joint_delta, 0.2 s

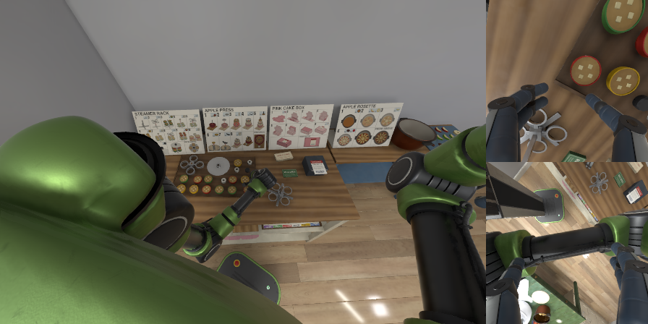R joints -4 76 129 -3 115 2, 274 -203 1500, 0 0 -100, 100 0 0, 126, tips 0 -75 146, 12 74 147, -12 74 147. L joints -11 -1 100 -36 -82 -113, 486 208 863, 0 -1 -100, 55 83 -1, 56, tips 0 37 145, 12 -36 147, -12 -36 147. Torso joints 709. Base. Head 33 54. Camera 95 40 1706, 49 32 -81, 54 -84 0

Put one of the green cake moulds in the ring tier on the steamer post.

R500500500500500501500 L598440559523545437501t500500500i500500500m500500500 B500500500
